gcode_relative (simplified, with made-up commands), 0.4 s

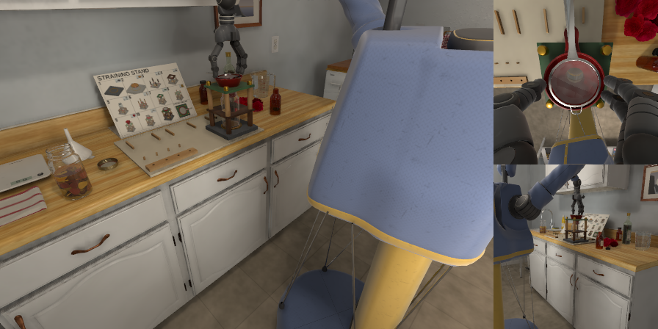R 667 -153 1196, 3 0 -100, -33 -94 -1, 102, tips 0 -65 177, 15 60 178, -15 60 178. Base. Camera -36 776 1426, 48 -71 -52, -84 -54 -2

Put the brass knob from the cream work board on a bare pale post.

G91 G1 X-0.4 Y0.6 Z9.3 A0.0 B0.0 C0.0 S111.9
M100 (thumb) 0.0 -3.8 0.1
M100 (index) 0.0 3.4 0.1
M100 (middle) 0.0 3.5 0.1
